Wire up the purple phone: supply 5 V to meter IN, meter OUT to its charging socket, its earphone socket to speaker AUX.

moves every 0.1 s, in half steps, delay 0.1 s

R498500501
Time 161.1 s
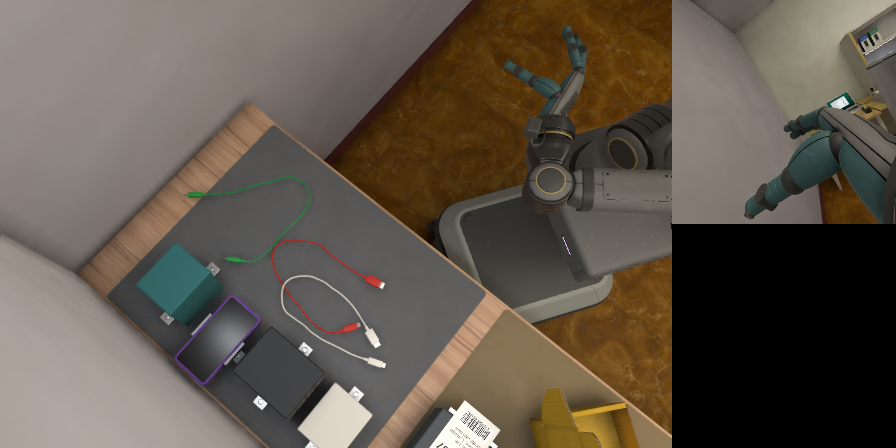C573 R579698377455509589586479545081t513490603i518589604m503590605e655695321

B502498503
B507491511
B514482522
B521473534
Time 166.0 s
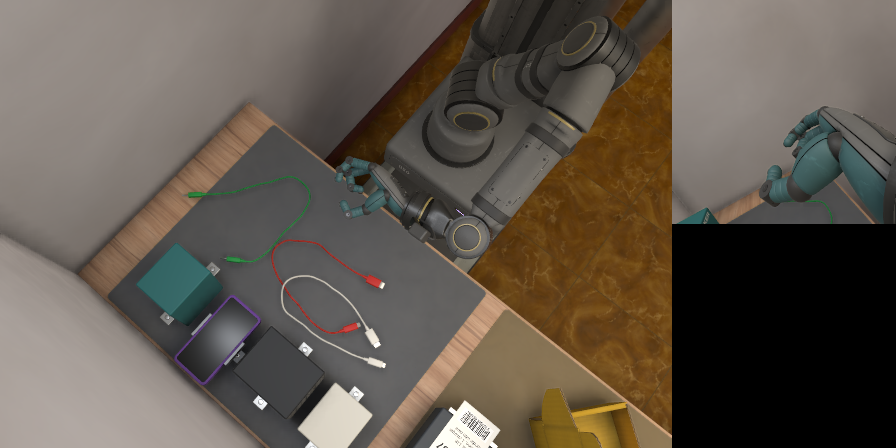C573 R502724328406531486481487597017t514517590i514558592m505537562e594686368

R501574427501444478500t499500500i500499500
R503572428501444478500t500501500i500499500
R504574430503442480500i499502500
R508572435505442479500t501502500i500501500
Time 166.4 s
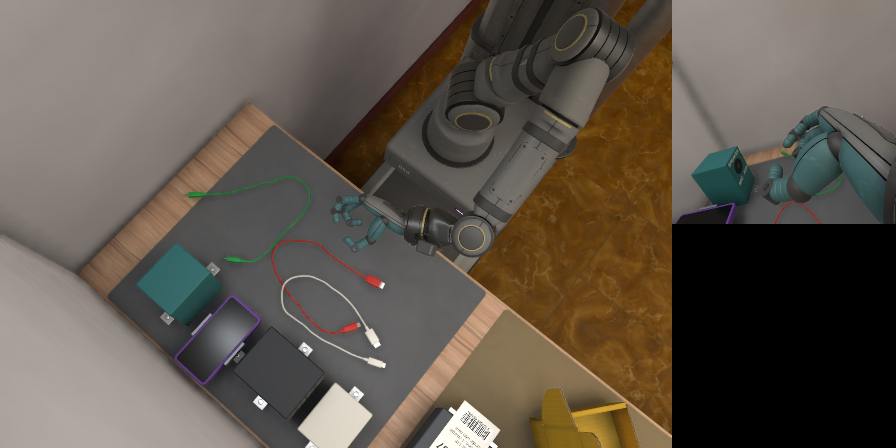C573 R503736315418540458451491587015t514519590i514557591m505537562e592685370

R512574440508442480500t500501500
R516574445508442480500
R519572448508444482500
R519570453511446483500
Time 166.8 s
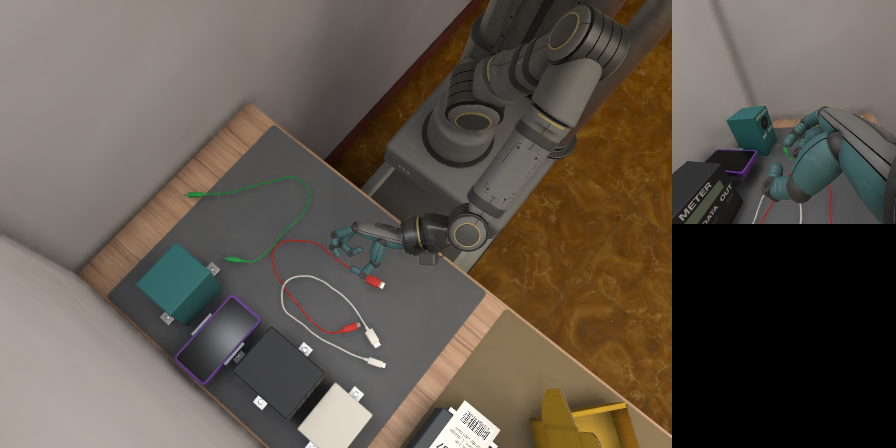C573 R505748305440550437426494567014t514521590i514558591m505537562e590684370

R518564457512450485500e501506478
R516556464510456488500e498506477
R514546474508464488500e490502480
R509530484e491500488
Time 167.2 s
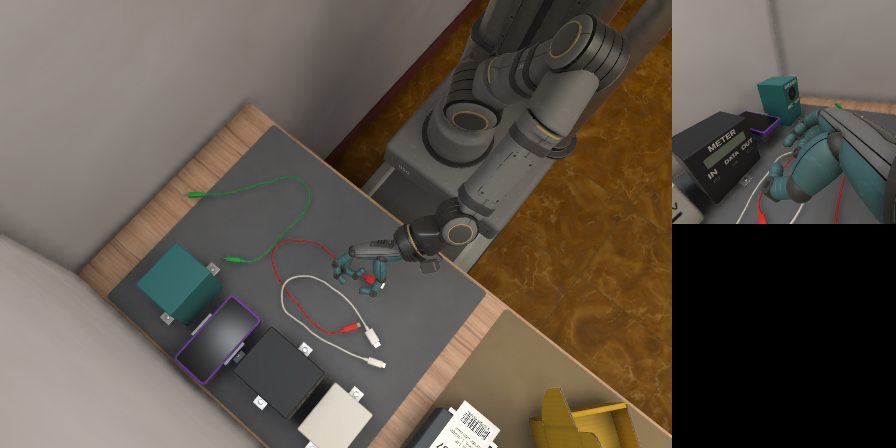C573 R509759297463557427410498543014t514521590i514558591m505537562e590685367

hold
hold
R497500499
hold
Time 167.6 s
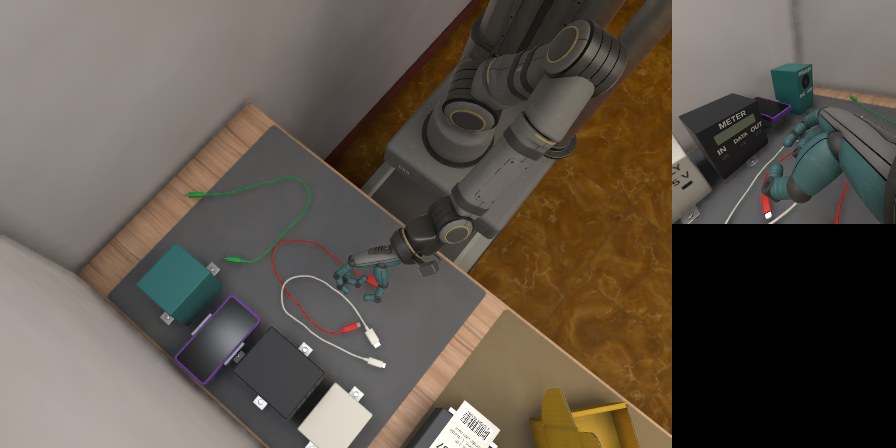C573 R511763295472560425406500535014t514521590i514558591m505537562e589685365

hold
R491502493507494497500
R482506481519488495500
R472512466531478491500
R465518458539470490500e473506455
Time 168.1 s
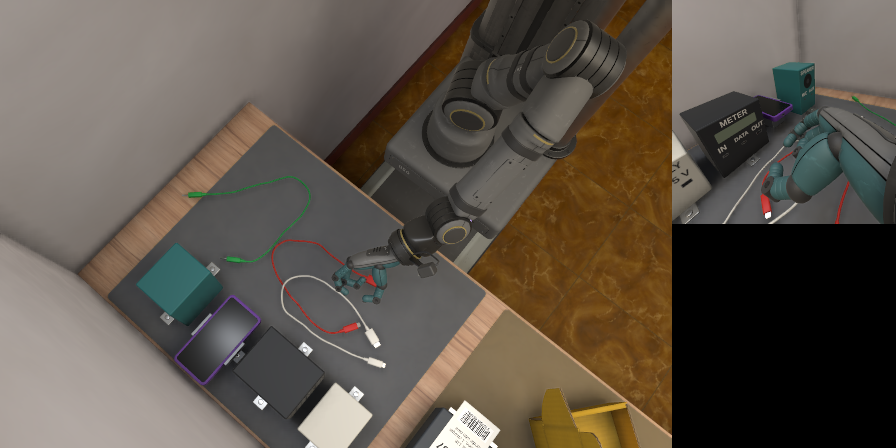C573 R510763294475563426405500532014t514521590i514558591m505537562e588685364

R466520453540460492500
R466520455538450492500e411484478
R471518462533440496500e446502464
R476514469525434499500e486526445
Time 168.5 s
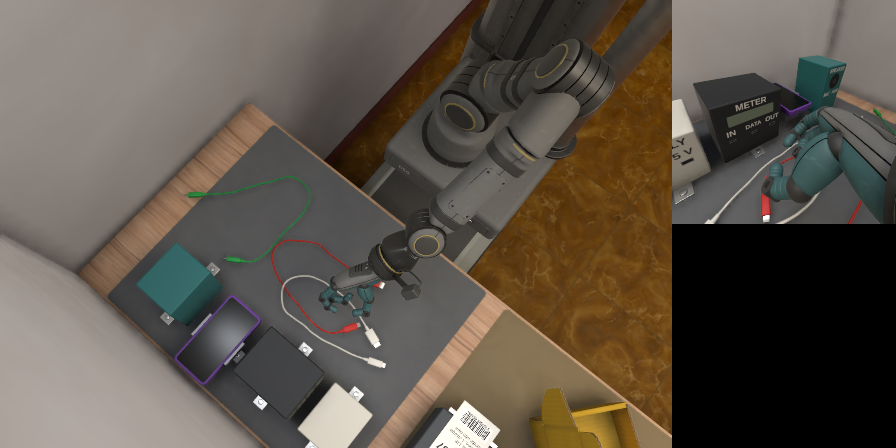C573 R506767287491578438401500514014t514521590i514558591m505537562e582686358

R483514477520428503500e509540433
R487512481514426503500e495538436
R490514485510424505500
R491514488508422504500
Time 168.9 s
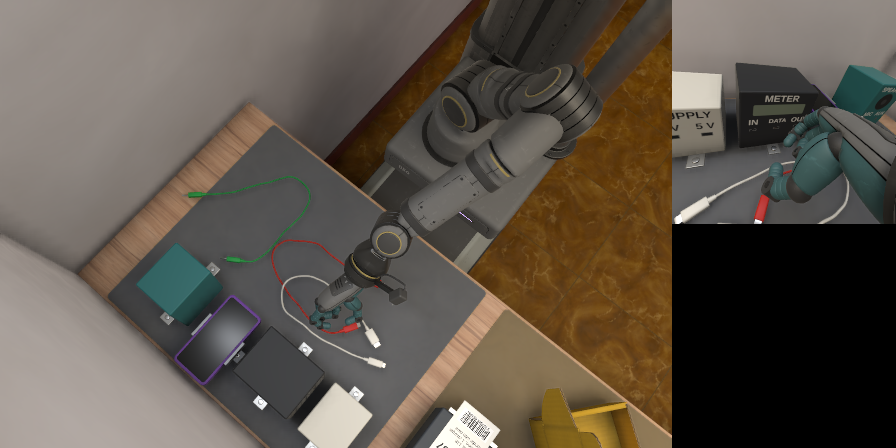C573 R504770283509585449402500482014t514521590i514558591m505537562e580690349

R495514491506422504500
R499512496503422501500
R502512499499424498500
R506512504497424497500
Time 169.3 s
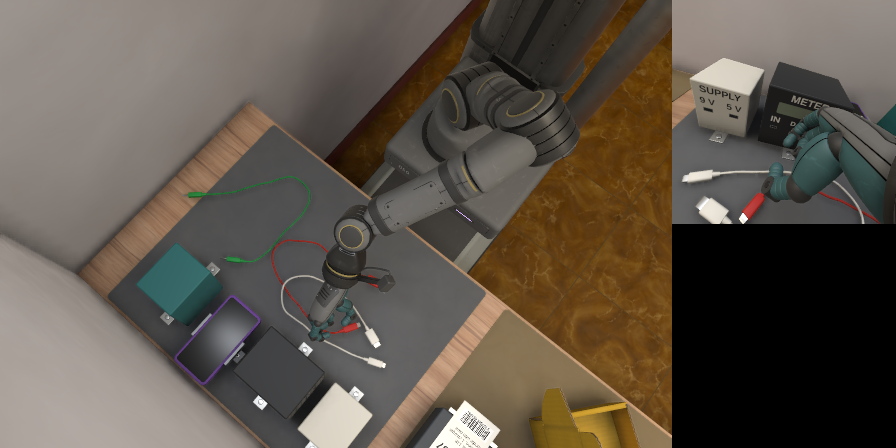C573 R503772282527588461417500444014t514521590i514558591m505537562e572693342

R508512505496424495500e430534466
R509510507495424493500e430540466
R509510507497424491500e428546467
R510512509497424491500e427550470
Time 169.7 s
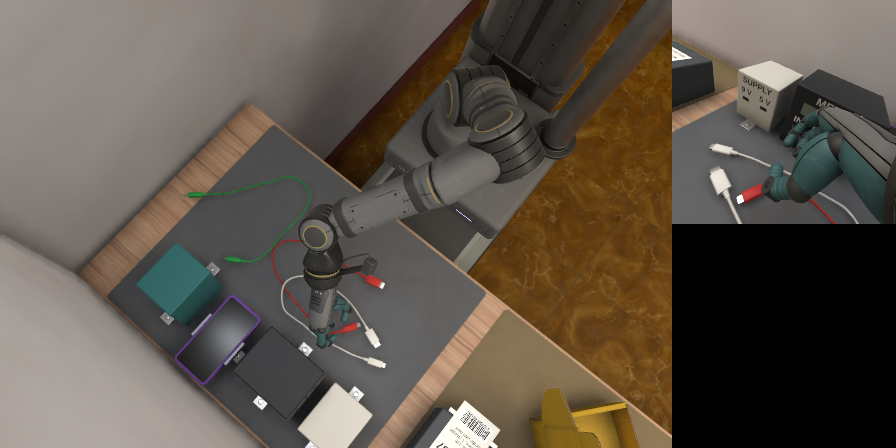C573 R505774283543587476452500412014t514521590i514558591m505537562e561698337

R509516507499424492500
R508522505500424494500
R506530500499426498500
R503538497499428503500
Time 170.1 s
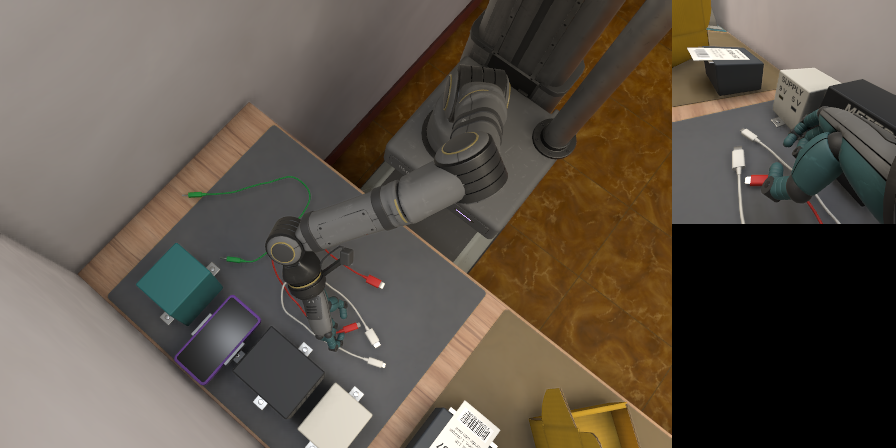C573 R507776284552585493487500401014t514521590i514558591m505537562e550706332

R500542494498436505500
R497542493498446505500
R496532495498460505500
hold
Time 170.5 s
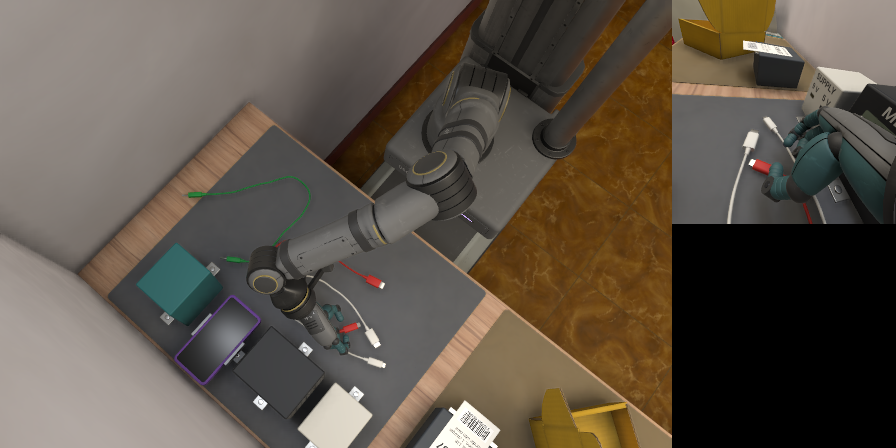C573 R507783284549586515529500404014t514521590i514558591m505537562e541716329

hold
hold
R500500500
hold
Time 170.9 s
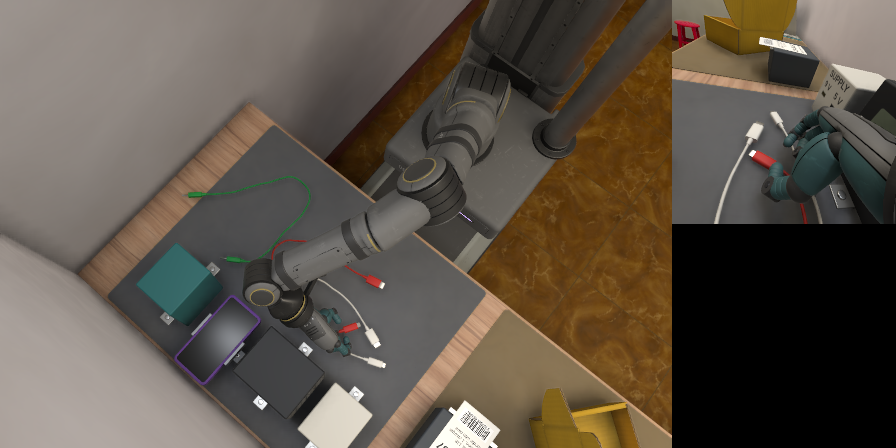C573 R507785284546587519538500408014t514521590i514558591m505537562e539719329

R502500499
R510506503500504500500
R517514506500508500500
R518522508500510500500
R515524507
R510524505
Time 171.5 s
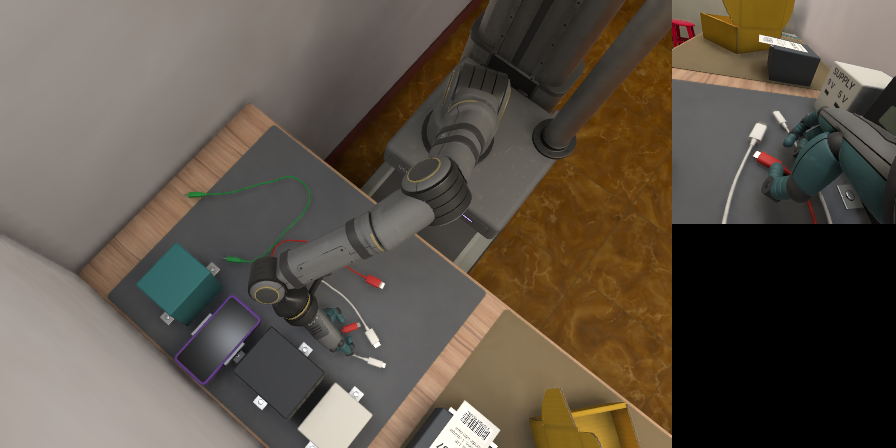C573 R509787284547587517535500406014t514521590i514558591m505537562e541718328

R505520502502502499500
R501516502
R499512503
hold
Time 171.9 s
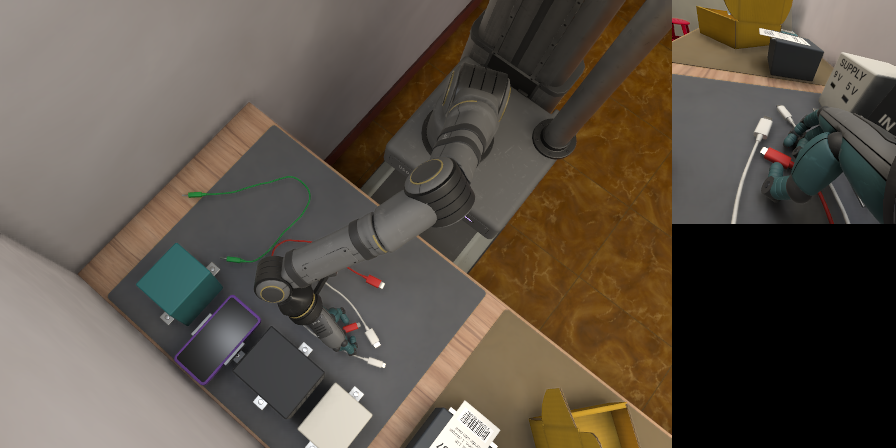C573 R510791284547586517533500406014t514521590i514558591m505537562e542718328

hold
Rt500503500i500497500
Rt500504500i500495500
hold
R500504500t500504500i500496500
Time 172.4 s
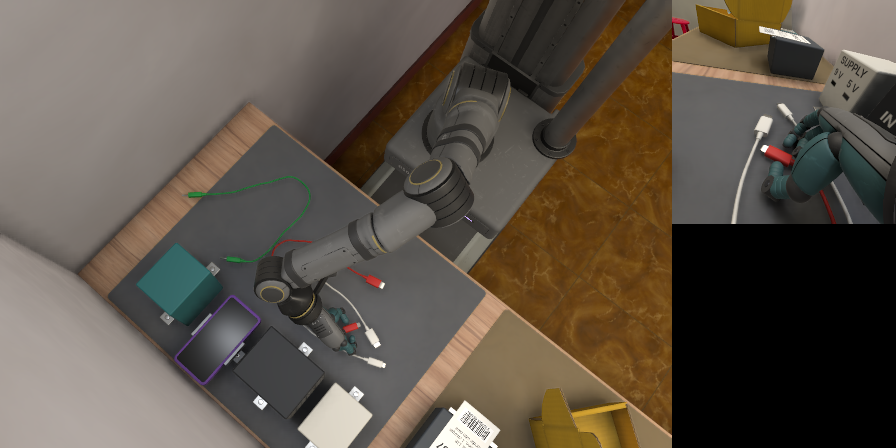C573 R510791285547586517533500406012t514522590i514556591m505537562e541719328

Ri500496500
Ri501496500
Rt500503500i501496500
Rt500503500i501496500
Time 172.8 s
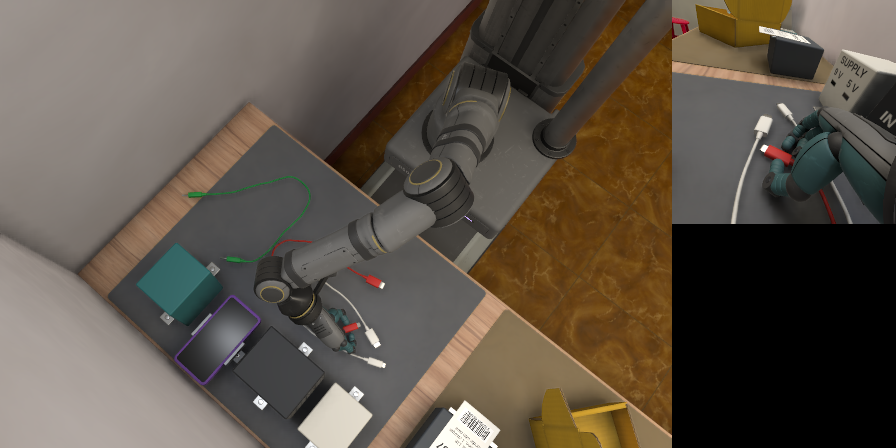C573 R510791285547586517533500406007t515524590i515552591m505537562e541719328

Rt499504500i500496500
Ri500496500
Rt499502500i499500500
Rt500505498i501495498m500500499
Rt501510495i502490494m500500497
Rt501514493i503487492
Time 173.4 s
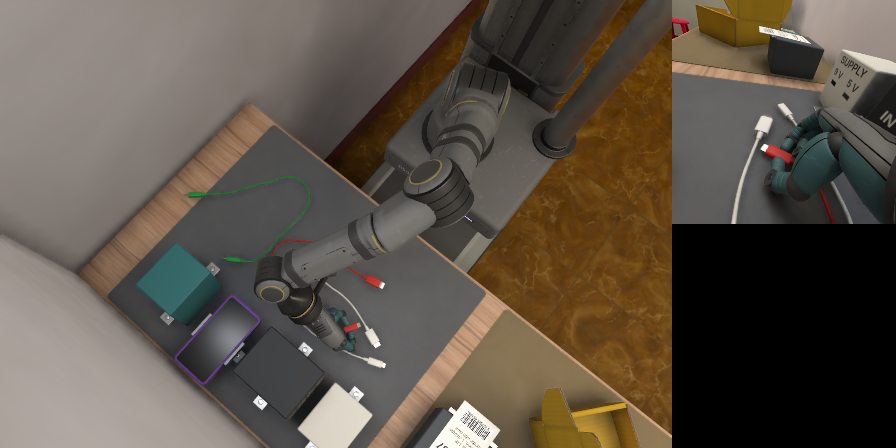C573 R510791285547586517533500406003t515527590i515549591m505537562e541719328

Rm500500497
Rt501515493i503486492m500500497
hold
Rm500500497
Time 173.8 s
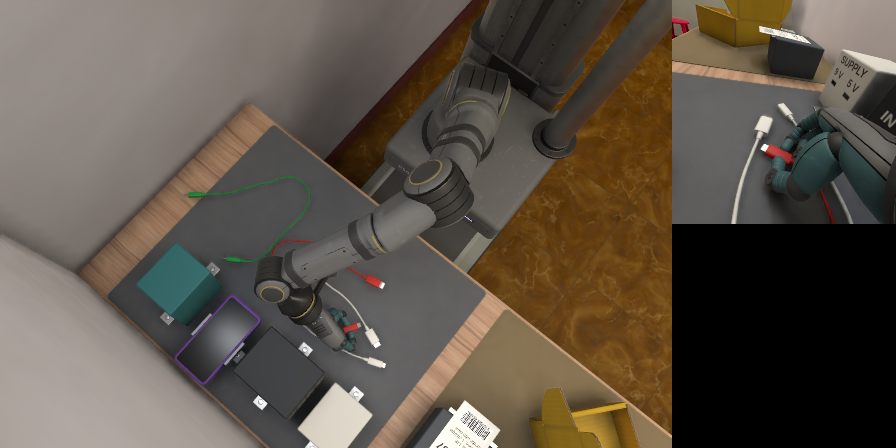C573 R510791285547586517533500406002t515527590i515548591m505537558e541719328

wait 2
R499496503500502500500m500500498
R499488503500504500500
R495474504500512500500
R489462506500520500500t501511495i502490494m500501498
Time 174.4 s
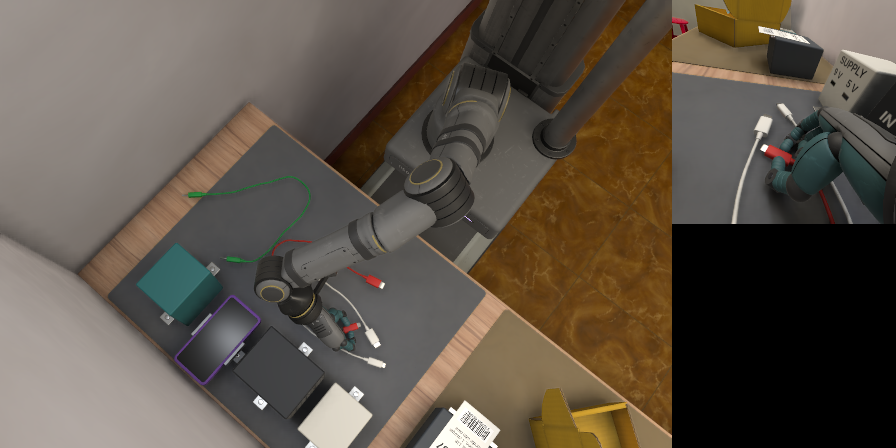C573 R510791285547587517533500406002t515527590i515548592m505537555e542718328

R480454510498536501500t500506497i501494496
R473452514498548501500e526450518
R468454518500560504500e538442522
R465460521501568508500t501506497e548440525
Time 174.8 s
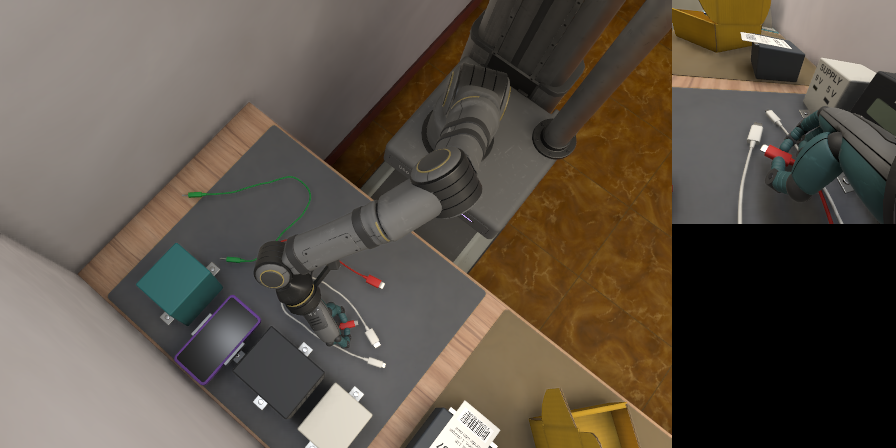C573 R508785285549587508517500401003t515527590i515548592m505538553e544712330

R465470521501572515500e555440527
R463478522503574518500e561444526
R463486522506572521500
R463492522508572522500
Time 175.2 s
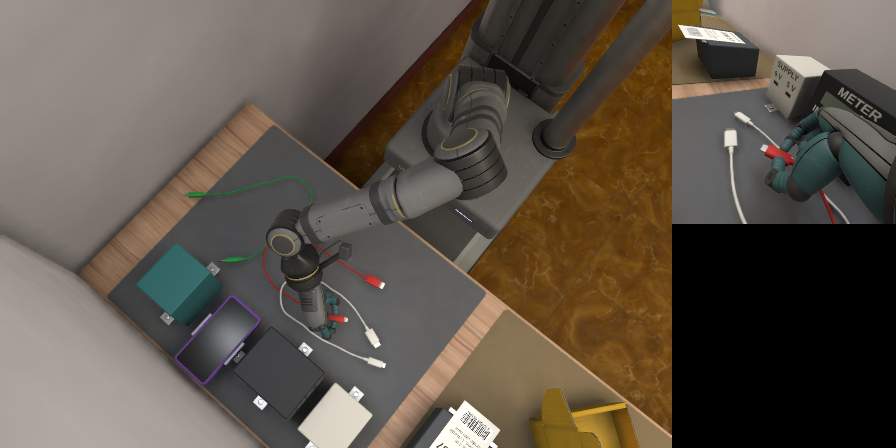C573 R503780288545589493484500401003t515527590i515548591m505538552e552703334

R463494522509574518500
R465496521509574514500e562476518
R463496522507576508500e555486511
R463496522506576504500e551494506
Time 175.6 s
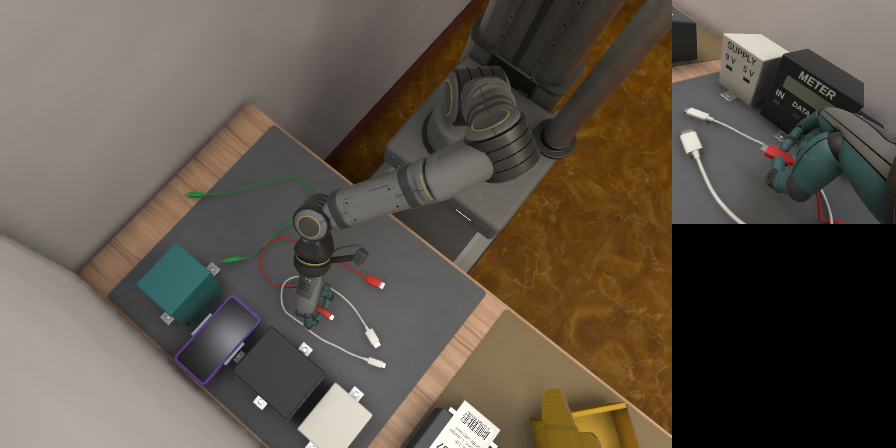C573 R496778291528594480442500418003t515527590i515548591m505538552e562697338

R463496522503576503500e546498504
R463496522501576502500e542502499
R463496522498576501500e538508494
R463496520493576498500e534514489
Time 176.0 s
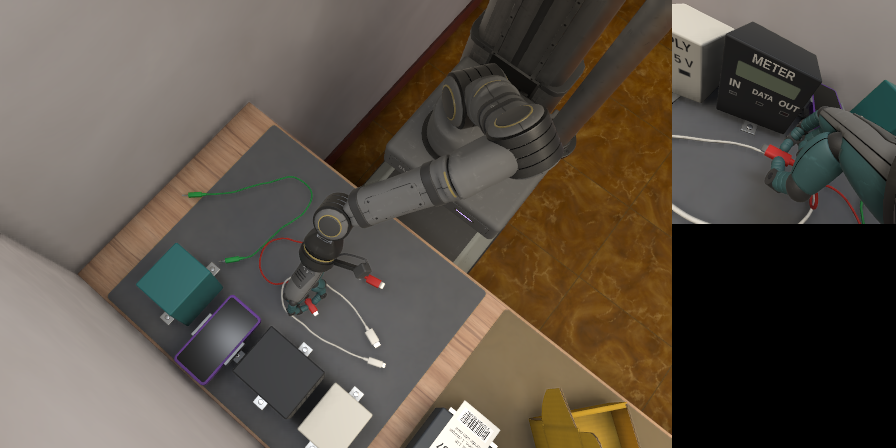C573 R491778294518595474417501444003t515527590i515548591m505538552e569696339

R465496520489574498500e531518486
R465496520482574498500t500507496i501493496e530522483
R466498519478574499500t501509495i502491495e530528478
R465500520477574502500t500507496i501493496e534542470
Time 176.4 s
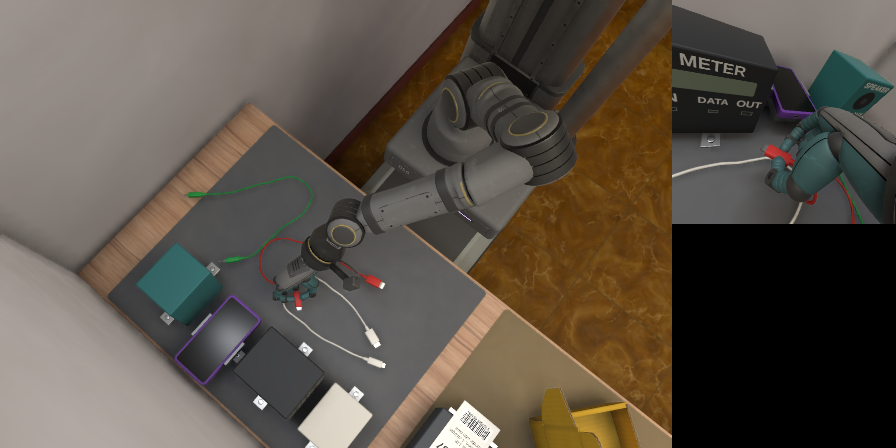C573 R484777297505593465401500487003t515527590i515548591m505538552e574698337

R466502519480574503500t501509496i502492495e542566459
R466504519482574504500t500507497i501493496e550598445
R466506519487572505500t501509496i502491495e550626439
R468510518491570503500t501510495i502490494
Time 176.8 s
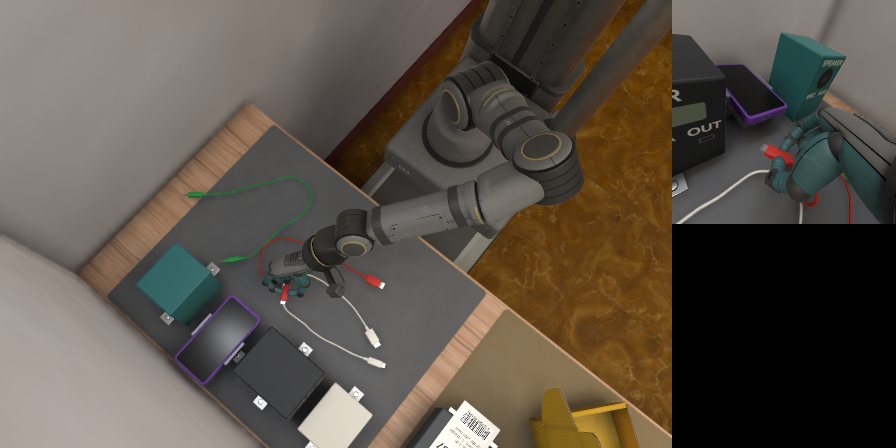C573 R478777300488589456404500527003t515527590i516548591m505538552e580707331

R471510515495562504500t501512494i502489493
R475510513499552503500t501513493i501487492
R483506511499536503500t502515492i500486491
hold
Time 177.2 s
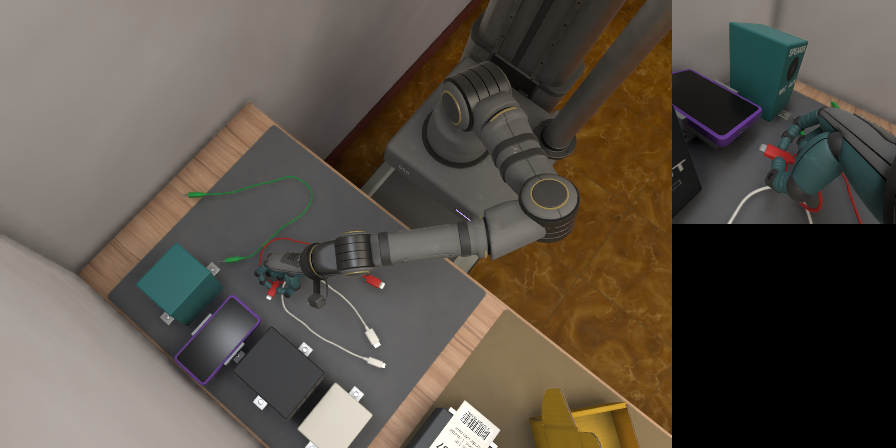C573 R473779302471587460419500558003t515527590i518548592m505538552e585727323

Rt502511495i501490494
Rt501506497i500494496
hold
hold
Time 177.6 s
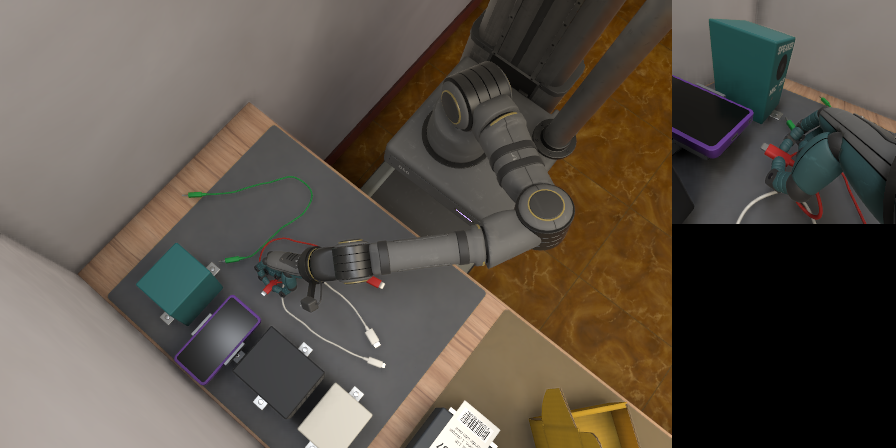C573 R472779303467586462424499565003t515527590i515547592m505538552e585731322

hold
hold
hold
R490502491504498494500
R482504481511496490500
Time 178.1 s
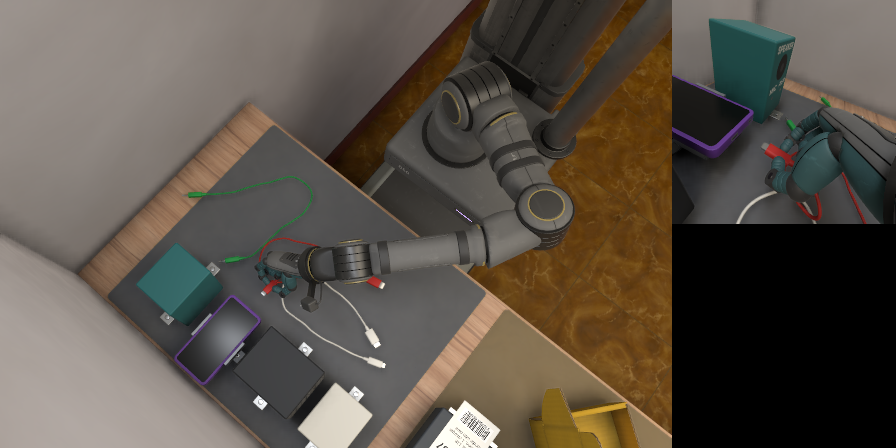C573 R472779303467587462424499565003t515527590i515548591m505538552e585731322

R477504472514494486500
R474504471515494488500
R478502476
R483502483
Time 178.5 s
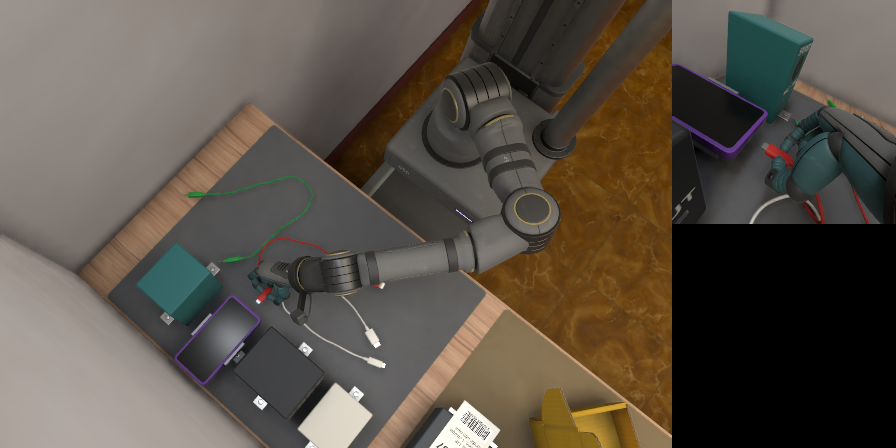C573 R469780299474591468422500563003t515527590i515548591m505538552e579731320

R488500490
hold
hold
hold
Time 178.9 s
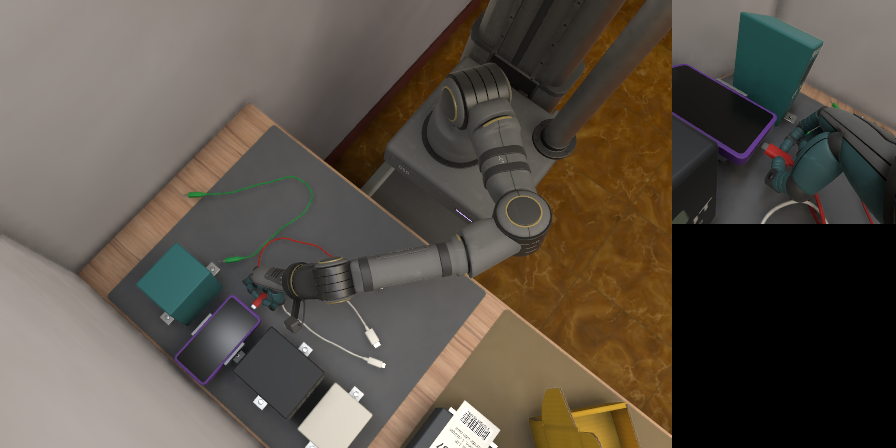C573 R467780297475592469422500562003t515527590i515548591m505538552e576732320

hold
hold
hold
R499498503
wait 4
R498500501
R497500499
hold
R497500497
R494500496
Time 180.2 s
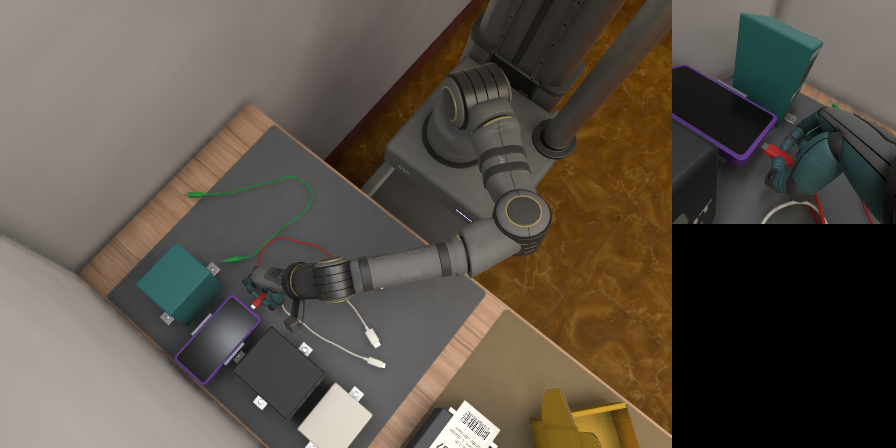C573 R467780297475591469422500562003t515527590i515548591m505538552e576732320

R493500494
R493500494
R493498494
Rt501508497i501492496
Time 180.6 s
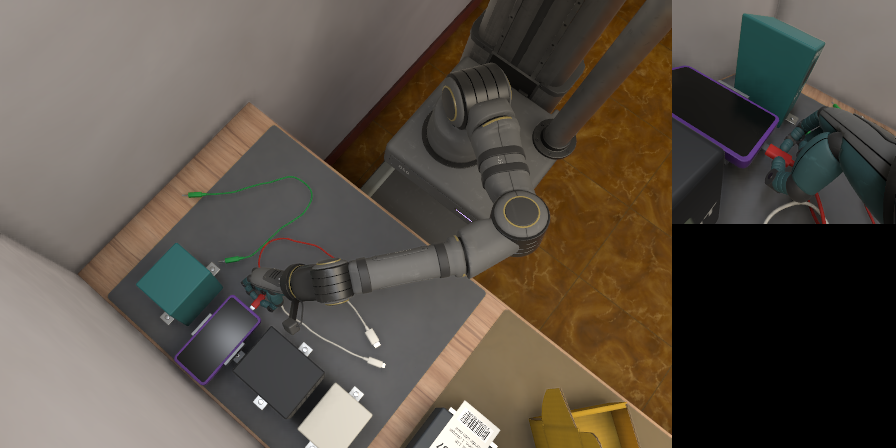C573 R467780297475592469422500562003t515527590i515548591m505538552e575732320

Rt502509496i502491495
Rt502511495i502489493
R497500497t503512494i503488492
Rt503514493i502487491
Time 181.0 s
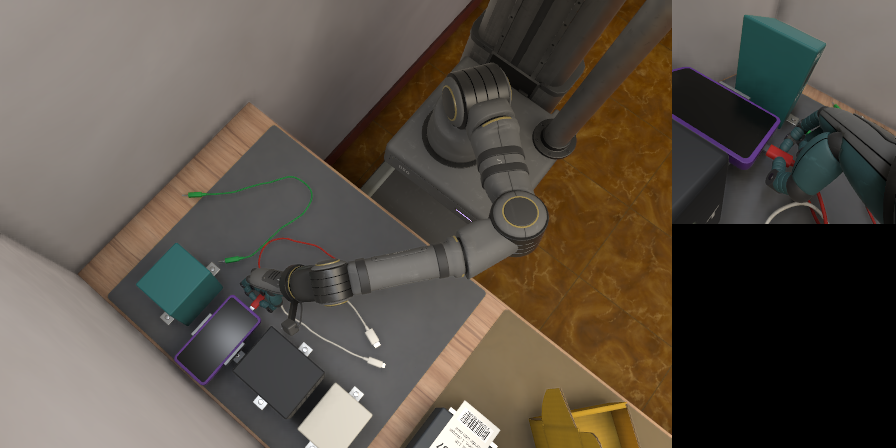C573 R466780296475592469422500563003t514527590i516548592m505538552e575732319

Ri501486490
Ri503486491
Rt504518490i504484488
R496500495498506501500t504519489i504482487
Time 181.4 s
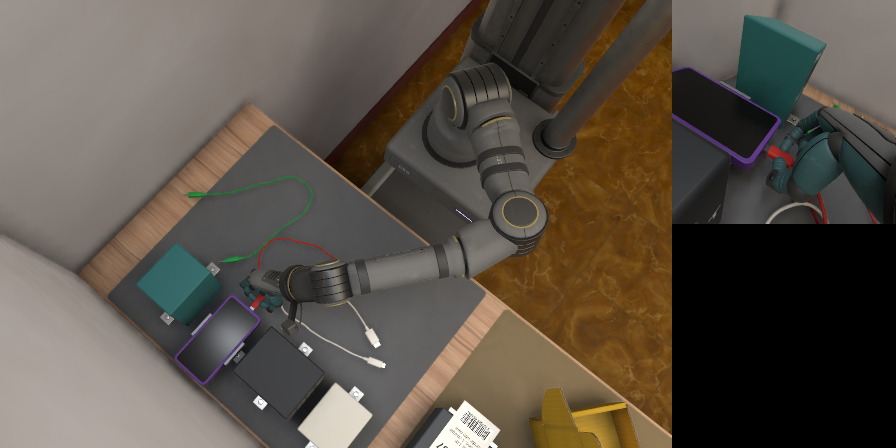C573 R466780296475592469422500562003t514527590i516548592m505538552e575732319

R493500494496510501500t504520488i504481486
R492500490495512504500
R489500487495512504500
R488500485495510504500
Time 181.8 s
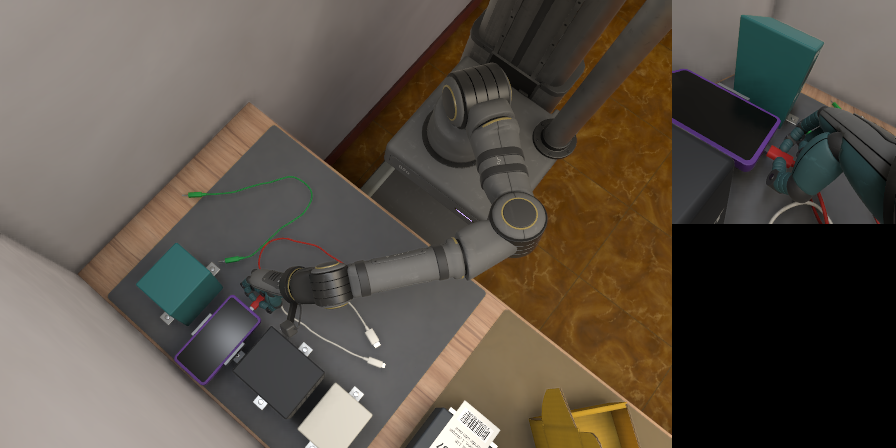C573 R466780296473591468424500565002t514528590i515547592m505538552e574734319

R486500486495508504500
R489500487
hold
hold
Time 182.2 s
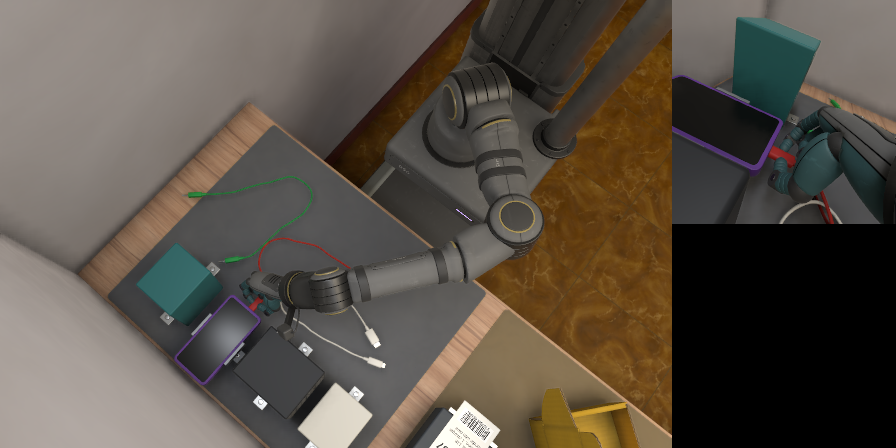C573 R465780295469590468428500569002t512528590i516548592m505538552e574736319

hold
R495500498500494500500
R499500503500488500500t507519489
R499500503500488500500
hold
